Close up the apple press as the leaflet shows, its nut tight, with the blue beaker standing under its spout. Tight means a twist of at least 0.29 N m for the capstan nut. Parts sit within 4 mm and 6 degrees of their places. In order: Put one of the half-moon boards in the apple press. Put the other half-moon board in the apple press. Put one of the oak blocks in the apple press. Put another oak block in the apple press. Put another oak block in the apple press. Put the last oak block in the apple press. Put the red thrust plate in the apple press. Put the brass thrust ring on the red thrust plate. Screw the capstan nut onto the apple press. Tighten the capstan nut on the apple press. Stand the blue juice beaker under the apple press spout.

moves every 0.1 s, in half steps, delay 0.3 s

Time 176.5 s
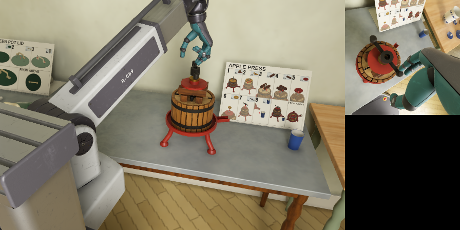C532 R516589487457589488586545523052t514514622i524582623m506581623r491532579l482532571e501543464

Rt529517499i501520496m500512501r499501503l500501502
Rt550539488i502539487m500536497r496523530l497506513
Rt549559470i503549474m499556484r492570538l487536531
Rt521568457i502535478m498549479r492597515l480572520
Rt494555461i501518485m499528483r495585486l481578497
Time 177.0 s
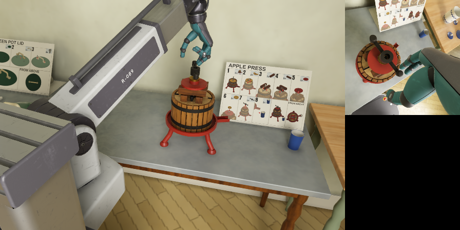C532 R516589487457589488587545523054t532522623i524593621m506588623r491532581l482532572e501543464

Rt483533478i500507493l489550485
Rt489512492i500502498m500502499
Rt495498506i501495505m500479514r500496503l500501498
Rt492488514i502484514m500429518r502460522l502481512
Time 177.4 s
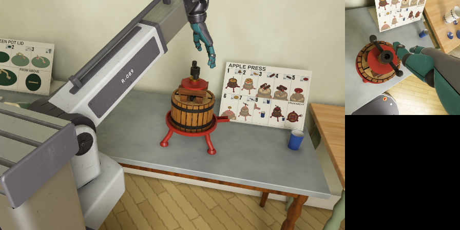C532 R516589487457589488587545523028t566596578i527636597m505643604r483631603l461608593e501543464

Rt484482517i502480516m501396487r506411510l510443513
Rt478480516i502484511m501411458r508400471l517423490
Rt482490505i501490506m501453452r507429451l517436469
Rt490496499i500492504
